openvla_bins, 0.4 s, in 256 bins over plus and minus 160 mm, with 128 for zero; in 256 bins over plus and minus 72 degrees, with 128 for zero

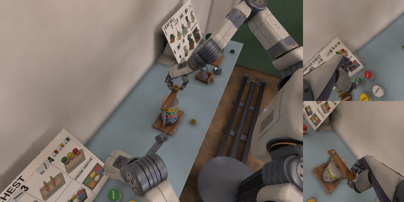R 114 -62 800, 3 61 79, -99 -11 13, 30, tips 15 24 124, 21 69 125, 4 69 125, -13 70 122, -28 72 109. L -85 223 578, 3 61 79, 84 41 -35, 41, tips 15 -19 124, 21 -74 125, 4 -75 125, -13 -75 122, -28 -77 110. Base. Camera 1657, -3 -61 -79

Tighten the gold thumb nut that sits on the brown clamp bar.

130 127 128 126 91 80 57 128 130 128 128 124 128 128 124 128 128 124 128 128 123 128 128 128 128 128 128 128 108 128 128 128 128 128 128 128 128 128 128 128 128 128 128 128 128 128 128
